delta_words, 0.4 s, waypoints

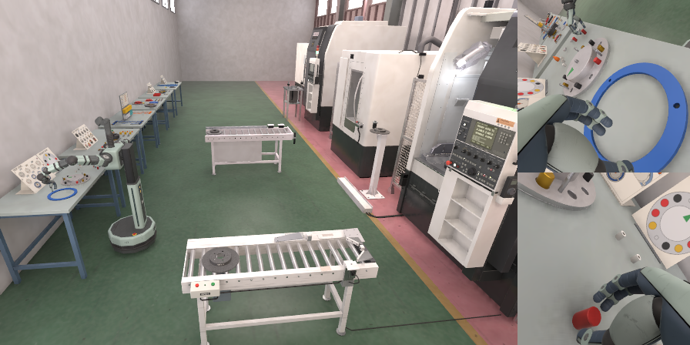R -1916 1424 3293, 0 100 0, -96 0 -29, 32, tips 12 17 104, 20 62 105, 5 61 105, -9 34 55. L -1944 1339 2536, 1 100 1, 12 1 -99, 41, tips 13 -12 104, 20 -66 105, 5 -67 105, -8 -34 56. Base. Camera 2307, 1 41 91, 100 -1 0

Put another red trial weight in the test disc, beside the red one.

R down 6 tipaway 0 close 1t500502500i500499500m500499500r500501500 L right 0 open 1t500500500i500500500m500500500r500500500 B500500500
